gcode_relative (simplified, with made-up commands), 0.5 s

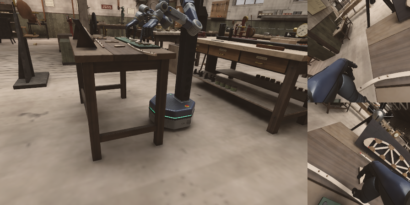R 540 139 946, 0 0 -100, 100 -7 0, 17, tips 15 25 124, 15 69 125, 6 44 74, -10 40 66, -21 39 59. L 521 444 951, 0 0 -100, -93 -37 0, 71, tips 15 12 123, 15 -105 124, 6 -43 76, -10 -40 66, -22 -39 59. Base. Camera 1023 1653 1067, -39 -83 -40, -91 41 5

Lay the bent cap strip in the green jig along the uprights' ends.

T1 G91 G1 X-7.3 Y0.7 Z-36.9 A0.0 B0.1 C-2.3 S16.5
T2 G91 G1 X3.7 Y1.5 Z-38.9 A-0.2 B0.2 C-2.0 S40.0
T2 M100 (thumb) 0.1 -22.7 0.7
T2 M100 (index) -0.6 23.5 1.2
